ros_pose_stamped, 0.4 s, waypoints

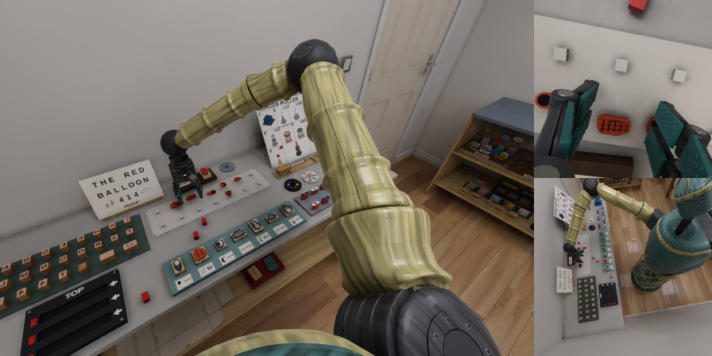R 802 -237 55, -1 1 -100, 22 97 0, 61. Base. Head -40 40. Camera 116 -55 682, 59 -49 -65, -64 -77 0
pose: {position: {x: 0.8023, y: -0.2374, z: 0.0548}, orientation: {x: -0.113, y: -0.994, z: -0.003, w: 0.004}}
gripper: {position: 0.0613}
base: {forward: 0.0000, left: 0.0000, turn_left: 0.000}
head: {pan: -0.696, tilt: 0.701}

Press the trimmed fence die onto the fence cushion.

pose: {position: {x: 0.8272, y: -0.2467, z: 0.0490}, orientation: {x: -0.064, y: -0.998, z: 0.000, w: 0.000}}
